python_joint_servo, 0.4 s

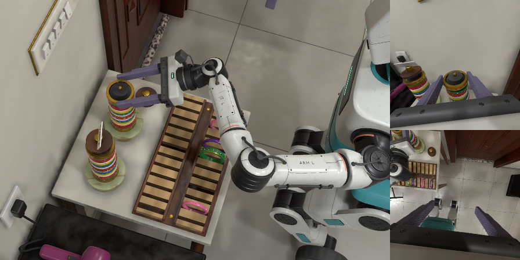R joints 151 12 -116 59 145 -113 45, 408 -109 397, 0 0 -100, 0 -100 0, 128. L joints 106 31 -106 92 32 -79 -85, 713 230 200, 87 35 -34, 37 -93 0, 74. Torso joints 216. Base. Camera 337 941 1531, 10 -45 -89, -94 -33 6
right.servo_j([2.629, 0.216, -2.026, 1.037, 2.537, -1.973, 0.779])
right.gripper.move(0.128)
left.servo_j([1.842, 0.537, -1.854, 1.612, 0.560, -1.370, -1.488])
left.gripper.move(0.074)
torso.move(0.216)
base.move(0.000, 0.000, 0.000)

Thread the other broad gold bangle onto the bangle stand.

right.servo_j([2.629, 0.217, -2.026, 1.041, 2.537, -1.970, 0.780])
left.servo_j([1.838, 0.526, -1.878, 1.609, 0.553, -1.370, -1.457])
left.gripper.move(0.091)
torso.move(0.217)
